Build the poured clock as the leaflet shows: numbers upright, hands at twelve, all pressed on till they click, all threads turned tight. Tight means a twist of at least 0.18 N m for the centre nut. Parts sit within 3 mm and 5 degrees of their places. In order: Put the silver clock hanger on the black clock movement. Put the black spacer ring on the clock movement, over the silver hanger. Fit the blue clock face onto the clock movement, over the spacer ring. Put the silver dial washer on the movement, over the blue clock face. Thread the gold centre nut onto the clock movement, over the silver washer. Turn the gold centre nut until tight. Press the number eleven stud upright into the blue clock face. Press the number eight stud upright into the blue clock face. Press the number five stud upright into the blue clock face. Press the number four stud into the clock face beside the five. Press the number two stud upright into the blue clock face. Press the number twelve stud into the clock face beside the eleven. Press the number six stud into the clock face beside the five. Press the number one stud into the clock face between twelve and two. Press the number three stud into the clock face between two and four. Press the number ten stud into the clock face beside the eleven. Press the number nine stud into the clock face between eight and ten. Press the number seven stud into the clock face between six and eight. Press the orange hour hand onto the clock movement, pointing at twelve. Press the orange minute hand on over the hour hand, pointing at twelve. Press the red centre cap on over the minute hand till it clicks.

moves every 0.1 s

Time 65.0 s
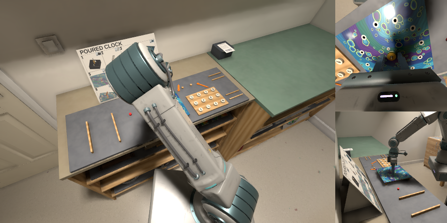C554 R497658378500600501400500494036e488548307

R500499500500491500500
R500500500500476500500
R500500500499460500500
R500500500499449500500
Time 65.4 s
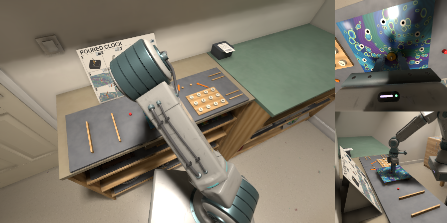C554 R497658378500600501407501464036e491546309

R500500500499444500500
R501500499499442500500
R500500500499442500500
R500500500499442500500
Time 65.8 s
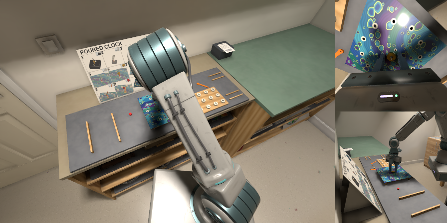C554 R497658378501600500462501407036e499543312

R500500500499442501500
R500500499499442501500
R500500500500442500500
R500499500500442500500
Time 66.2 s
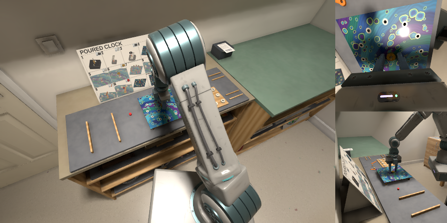C554 R497658378500600501533501406036e508540314

R500500500499442500500
R501500500499442500500
R500500500499442500500
R500500499499442500500
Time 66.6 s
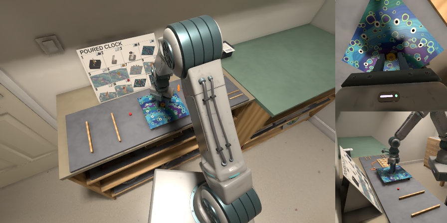C554 R497658378501600501596500471036e515539318

R500500500499442500500
R500500500499442500500e515500506
R500500500500442501500
R500500500500442501500
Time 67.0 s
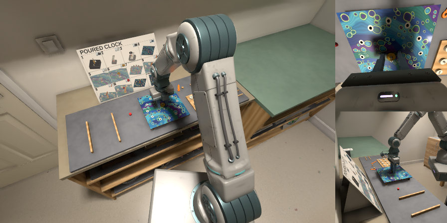C554 R497658378500600501586499551036e523539320

R500499500500442500500
R500500500499442500500
R499500500499442500500
R500500500500443500500
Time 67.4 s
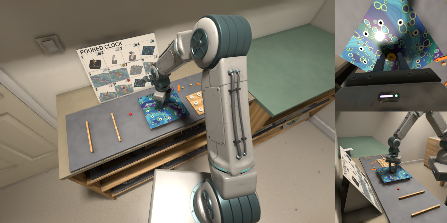C554 R497658378500600500530499595036e530540324

R500500499500442500500
R500500499500442500500
R500500500500442501500
R500500500500442501500
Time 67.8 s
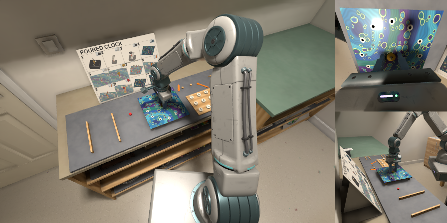C554 R497658378500600501442499581036e538542327

R500500500500442500500
R500499500500442500500
R500500500500442500500
R500500500500442500500
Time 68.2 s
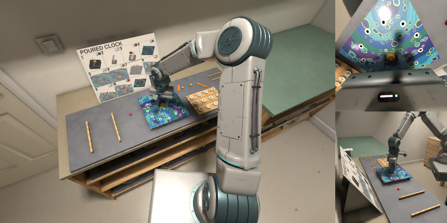C554 R497658378501600501402500522036e546545330

R500500500500446500500
R500499500500453501500
R501500500500466501500
R500500500500483500500
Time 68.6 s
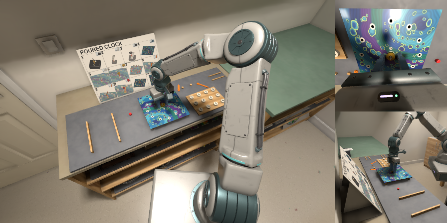C554 R497658378500600501415500448036e553549333

hold
hold
hold
R501500500500501500476
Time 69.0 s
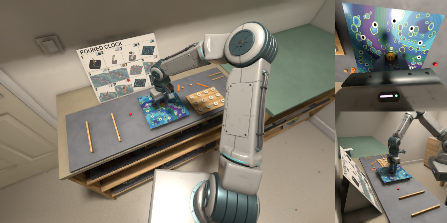C554 R497658378501600501417501444036e553550333

hold
hold
hold
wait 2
R500500500500516500500
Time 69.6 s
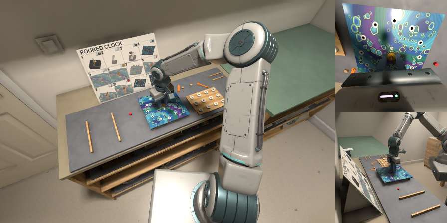C554 R497658378501600501417501445024e553550333

R500500499500533500500
R500500499500547500500
R500500500500554500500
R500501500500557500500
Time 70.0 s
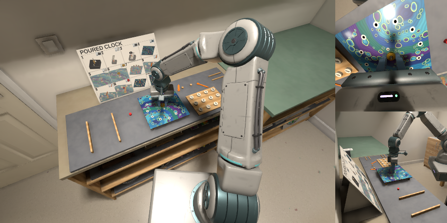C554 R497658378500600501400500491024e547546331

R500501500500558500500
R500501500500558500500
R500501500500558500500
R500501500500558500500
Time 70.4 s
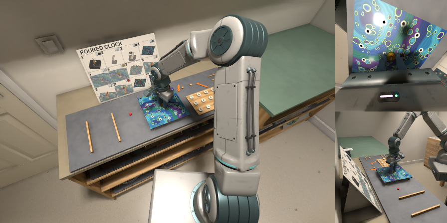C554 R497658378500600501426500567024e539542327

R500501500500558500500
R500501500500558500500
R500501500500558500500
R500501500500558499500
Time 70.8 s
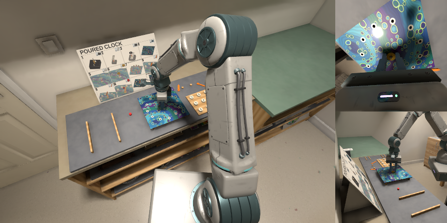C554 R497658378500600501510499600024e532540324

R500501500500558499500
R500501500500558500500
R500501500500558500500
R500501501500558500500
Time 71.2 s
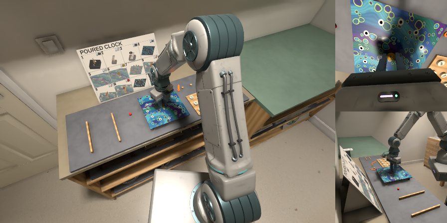C554 R497658378500600501580500560024e524539321

R500501501501558500500
R501501501501558499500
R501501500500559499500
R501501500500558500500
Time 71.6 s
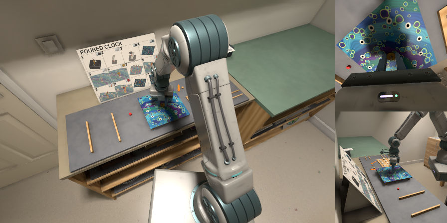C554 R497658378500600501600500492024e516539318

R501501500501558500500
R501501500501558499500
R501501500500558499500
R501501500500558500500
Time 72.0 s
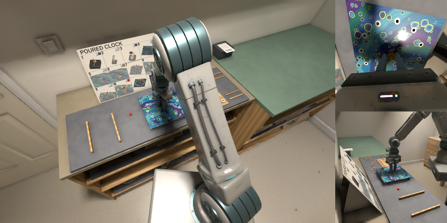C554 R497658378500600501561501421024e509540315

R502501500501558500500
R501501500501558499500
R501501501501559499500
R501501501501559499500
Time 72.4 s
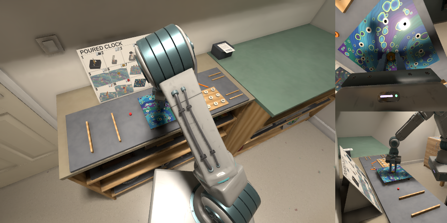C554 R497658378500600500472500404024e501542312

R501501501501558499500
R502501501501558499500
R501501500502557499500
R501500500502551499500
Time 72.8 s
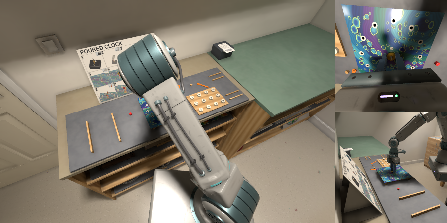C554 R497658378500600500410500455024e493546309

R501500500501542499500
R501500500500525499500
hold
hold
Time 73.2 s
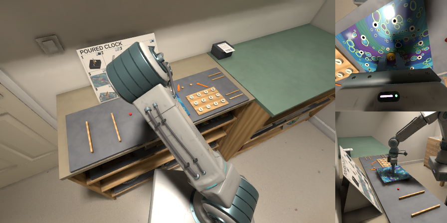C554 R497658378500600500400500493024e489548308

hold
R501500500500500499512
hold
hold
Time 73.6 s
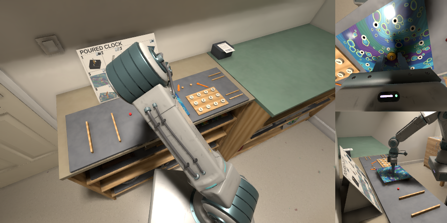C554 R497658378500600500400500494036e488548308

hold
R500500500500491500500
R500500500500476500500
R500500500500461500500
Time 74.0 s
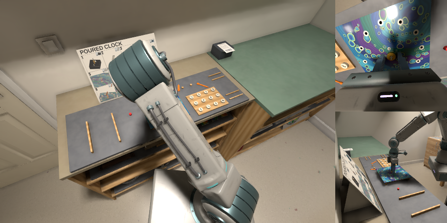C554 R497658378501600501404501472036e490547308

R501500500499450500500
R500500500499444500500
R500500500499442500500e517492507
R500500500499442500500
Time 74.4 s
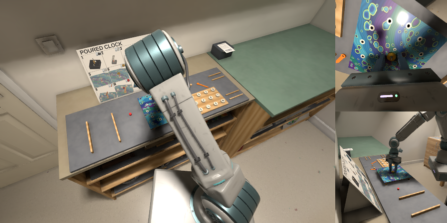C554 R497658378501600501453501412036e497544311

R500500500499442500500
R500500500499442500500
R500500500499442501500
R500500500499442501500
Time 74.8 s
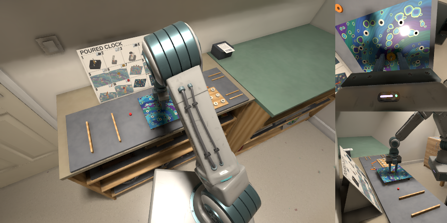C554 R497658378500600501533501406036e505541314

R500500500499442500500
R500500499499442500500
R500500500499442500500
R501500500499442500500
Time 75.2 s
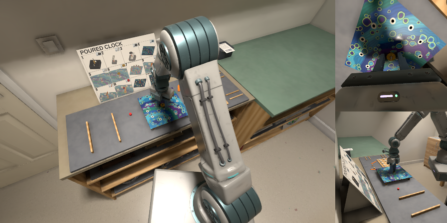C554 R497658378501600501592500461036e513540317

R500500500500442500500
R500500499500442500500
R500499500499442500500
R500500500499442500500
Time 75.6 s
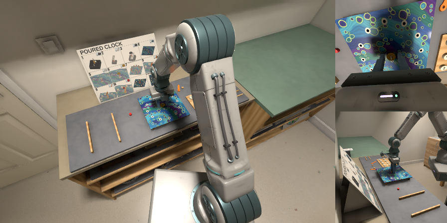C554 R497658378501600501591499542036e521539320

R500500500499442501500
R500500499499442501500
R501499500500442500500
R500500500500442500500
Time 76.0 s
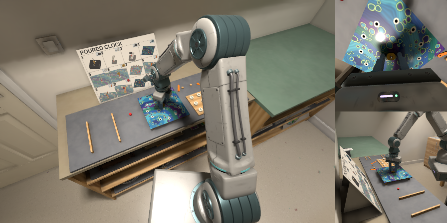C554 R497658378500600501540499592036e529540323

R500500500500442500500e515504506
R500500500500442500500
R500500500500442500500
R500500500499442500500
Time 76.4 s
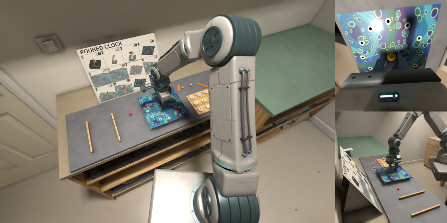C554 R497658378501600501460499591036e536541326

R500500500499442500500
R500500500500442501500
R500500500500442501500
R501500500500442500500
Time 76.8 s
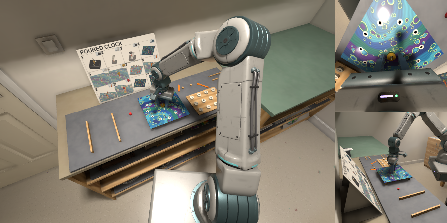C554 R497658378501600500402500522036e544545329

R500500500500442500500
R500500499500446501500
R500500500500453501500
R500500500500466500500
